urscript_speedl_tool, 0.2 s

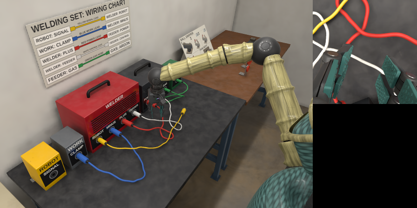R -3 814 1014, -1 100 6, -99 -1 -17, 47. Base. Camera 932, 0 60 80, 100 0 0

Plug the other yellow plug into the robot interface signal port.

speedl(in_tool([-0.116, -0.214, 0.008, 0.05, -0.03, 0.61]), a=5)
rq_move(149)
set_base([0.000, 0.000, 0.00])
